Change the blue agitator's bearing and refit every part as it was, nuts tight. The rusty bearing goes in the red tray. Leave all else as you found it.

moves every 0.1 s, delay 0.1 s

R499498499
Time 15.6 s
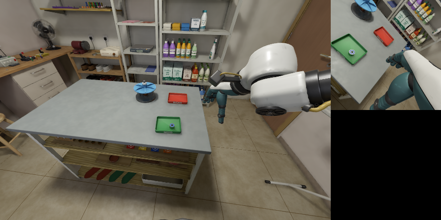C540 R545566333500600500483500598096t515488623i521606624m504606625r487607622l472604602e588483246 E490534

R499495499
R499488499e503493499
R498480498501500500500e503484499
R498472498e500475497
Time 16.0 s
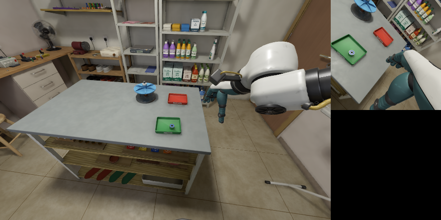C540 R544566334500600500483500598096t515488623i521606624m504606625r487607622l472604602e587484246 E490534

R499470498e492471496
R499472499e494473497
R498476500e501478500
R499478500e505480502
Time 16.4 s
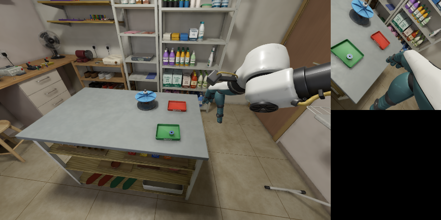C538 R544565338500600501482499598096t515488623i521606624m504606625r487607622l472604602e583483249 E490534

R500478500e505480502
R499477500e504479501
R498481500e506481504
R498487500e509487506
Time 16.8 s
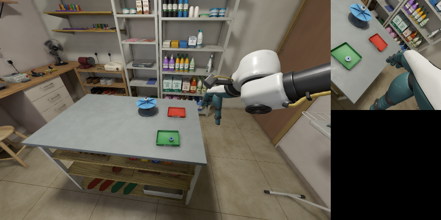C536 R543567341500600500482499598096t515488623i521606624m504606625r487607622l472604602e583484252 E490534

hold
hold
hold
hold
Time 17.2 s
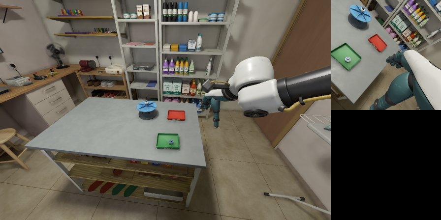C536 R543570342500600500482500598096t515488623i521606624m504606625r487607622l472604602e584484255 E490534

hold
hold
R499498500
R500497501
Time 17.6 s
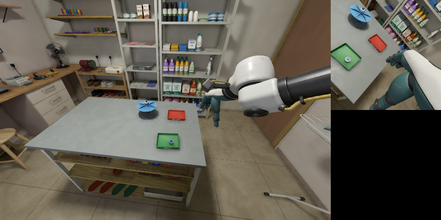C536 R543569342500600500482500598096t515488623i521606624m504606625r487607622l472604602e584484255 E490534

R502495503501501501500
R503492505502502502500
R504490506503502502500
R506488508503502502500
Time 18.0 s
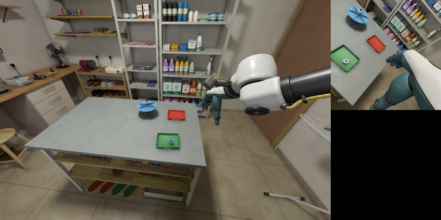C536 R544568344498600502484498599096t515488623i521606624m504606625r487607622l472604602e586485255 E490534

R508486509504503503500
R510484511505504504500
R513482512506505505500
R515482513506505506500
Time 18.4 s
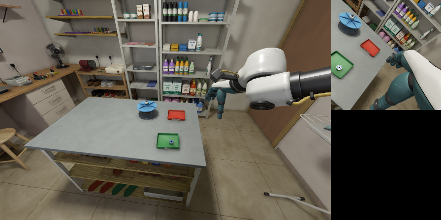C536 R548563348493599508489491599096t515488623i521606624m504606625r487607622l472604602e591489253 E490534

R517481514506506506500
R520480515506507506500
R523479516506507507500
R525481515506508508500
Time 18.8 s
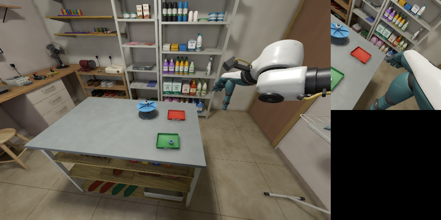C536 R556555355486597517499482598096t515488623i521606624m504606625r487607622l472604602e600496252 E490534

R528482515506509509500
R531484515506510509500
R534486515506510509500
R535490514505510510500
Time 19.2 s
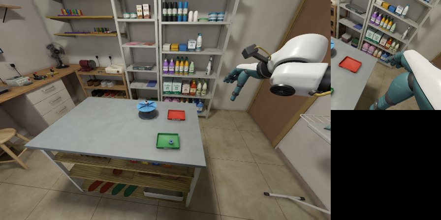C536 R567549361476593527514475596096t515488623i521606624m504606625r487607622l472604602e610509251 E490534

R536493513504511511500
R537497513504511512500
R536502513503511512500
R535508514502511513500
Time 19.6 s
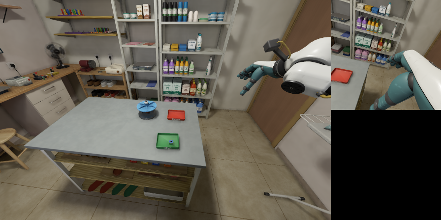C536 R582547367466586537532473591096t515488623i521606624m504606625r487607622l472604602e619527252 E490534

R534512514500512513500
R531517513499511513500
R528520514499510512500e500556515
R525522515501508511500e495558521
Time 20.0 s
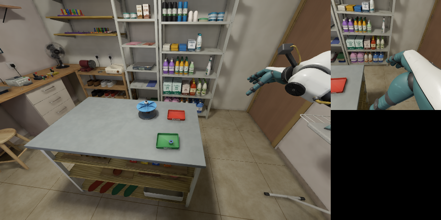C536 R596552373457579543550481585096t515488623i521606624m504606625r487607622l472604602e622545256 E490534

R523520517502507507500e489552521
R521520518502506502500
R518514519503505499500
R513518520503504498500
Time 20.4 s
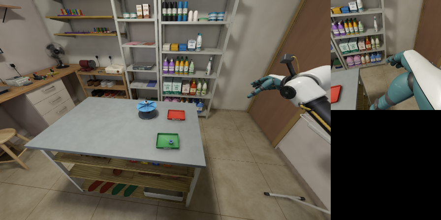C536 R605561380455574549559484579096t515488623i521606624m504606625r487607622l472604602e618568264 E490534

R507519521502503497500
R501520522500503496500
R494521522499502496500
R488521522498501496500
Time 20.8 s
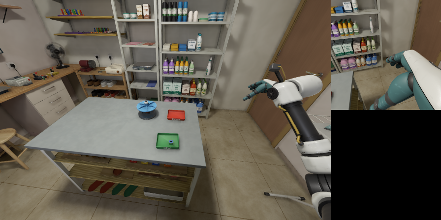C536 R608569389459575552561480577096t515488623i521606624m504606625r487607622l472604602e608582276 E490534

R483520522497500496500
R479519521496499496500
R476519519495498495500
R475520516493498493500
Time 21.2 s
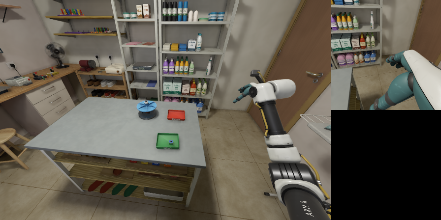C536 R602579398463580548560481578096t515488623i521606624m504606625r487607622l472604602e593590289 E490534

R474520512491498490500
R474520508489498489500
R475519505488498488500
R476517502487497488500
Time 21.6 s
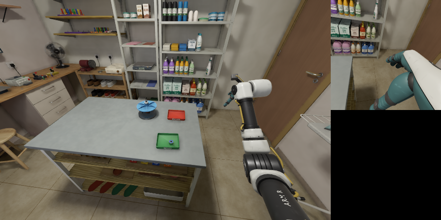C536 R592588403473590535555484582096t515488623i521606624m504606625r487607622l472604602e578593298 E490534

R476514499487497489500
R476510497488496490500
R476507497488496490500
R478505496489496491500
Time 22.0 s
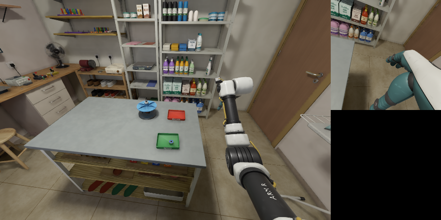C536 R584595402486597518549491587096t515488623i521606624m504606625r487607622l472604602e566592305 E490534

R480502496491497492500
R483501495493497493500
R485499496494497495500
R488499496495498496500
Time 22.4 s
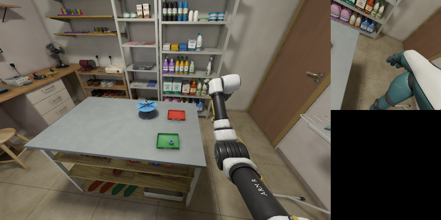C536 R577596401496600505544497590096t515488623i521606624m504606625r487607622l472604602e556590308 E490534

R490498497496498497500
R494499497497499498500
R497498498
hold
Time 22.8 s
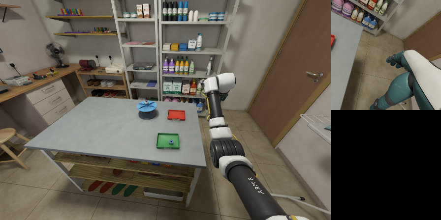C536 R574597400500600500542500591096t515488623i521606624m504606625r487607622l472604602e552589310 E490534

hold
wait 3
R498496497
hold
hold
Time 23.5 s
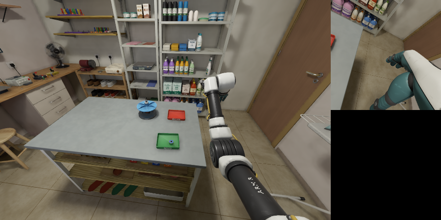C536 R574596399500600500542500591096t515488623i521606624m504606625r487607622l472604602e552588310 E490534

hold
R499498499 E499501
E484508
E457521
E429534
E415541
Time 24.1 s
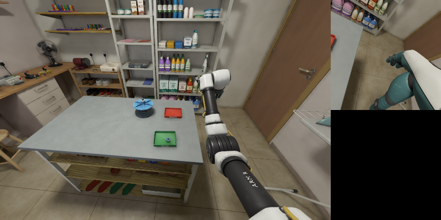C538 R563595404500600500537501593096t515488623i521606624m504606625r487607622l472604602e547588313 E487535

E425536
E452523
hold
hold
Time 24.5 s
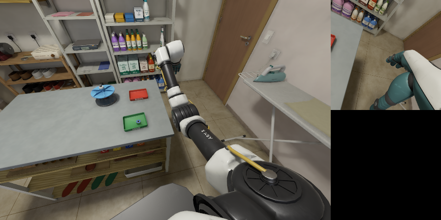C546 R505592417500600500506500600096t515488623i521606624m504606625r487607622l472604602e517584326 E469544

hold
hold
hold
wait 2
B504503504
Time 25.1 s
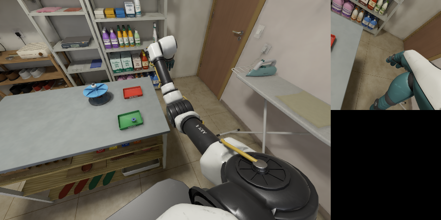C547 R499592417500600500503500600096t515488623i521606624m504606625r487607622l472604602e514584326 E467545

B511507509
B519511514
B525515519
B530519525
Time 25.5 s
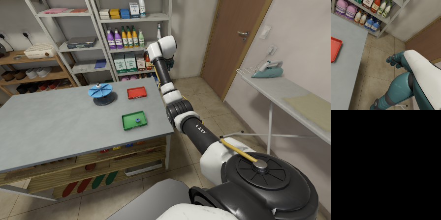C547 R498591418499600500503500600096t515488623i521606624m504606625r487607622l472604602e515584326 E467545

B535521529
B539524532
B542526534
B544528535
